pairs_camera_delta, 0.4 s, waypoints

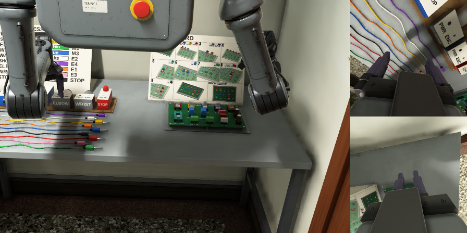R 359 -89 1366, 24 85 46, 2 47 -88, 26. L -473 -72 1345, -5 88 47, 76 -27 59, 94. Base. Camera 696, 5 -88 -47

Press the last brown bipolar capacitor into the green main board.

done
